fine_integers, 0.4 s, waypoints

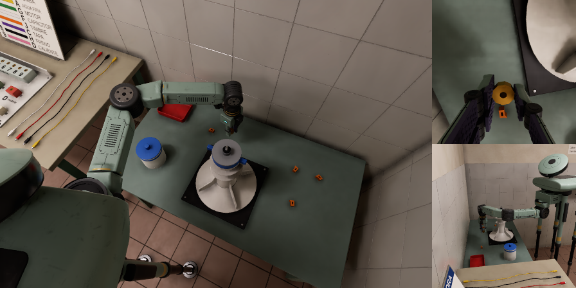R 683 -328 120, -1 1 -100, -86 52 1, 25. Base. Camera 126 -361 1029, 47 9 -88, 13 -99 -3
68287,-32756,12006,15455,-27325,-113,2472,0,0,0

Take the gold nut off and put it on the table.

68684,-32705,2406,15435,-27341,-19,1510,-35,-17,-2
